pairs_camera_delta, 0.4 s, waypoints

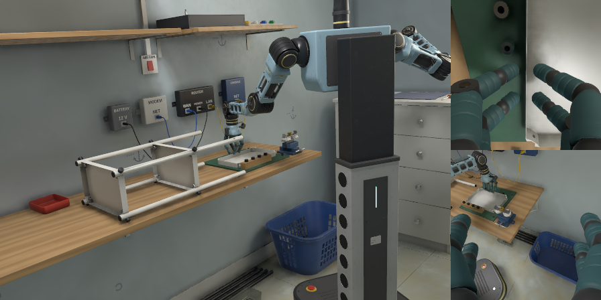R 709 -454 2119, -82 46 34, 31 -15 94, 112, tips 19 -66 131, 19 66 131, -19 66 131, -19 -66 131. L 44 2 2143, 8 97 23, 70 11 -71, 14, tips 19 15 131, 19 -15 131, -19 -15 131, -19 15 131. Base. Camera 1346, -8 -97 -23

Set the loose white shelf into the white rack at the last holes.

R: position x=+0 y=+0 z=+0 rotation rx=+0.1 ry=+0.0 rz=+0.0 | L: position x=+1 y=+16 z=+3 rotation rx=+0.2 ry=+0.0 rz=+0.0 thumb thumb_x=+0 thumb_y=+0 thumb_z=+0 ring ring_x=+0 ring_y=+0 ring_z=+0 | base forward=+0 left=+0 turn_left=+0.0
